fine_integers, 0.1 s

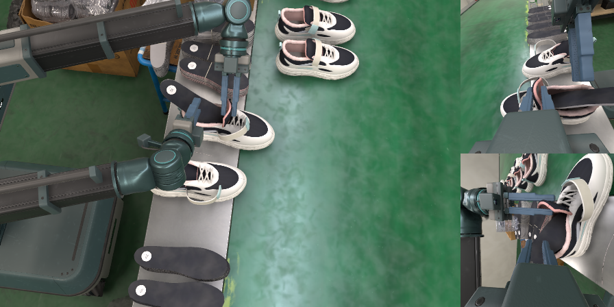R 648 227 147, 7 85 -52, 1 -52 -85, 20. L 726 240 122, 2 -78 -62, -100 1 -5, 14. Camera 789 -225 1087, -4 34 -94, 99 12 0
64763,22738,14655,-21205,373,-794,1980,72603,24023,12170,16675,-17291,8542,1399

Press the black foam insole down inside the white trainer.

65300,22870,13817,-21703,-288,-2175,1180,72599,24011,12182,16676,-17294,8542,968
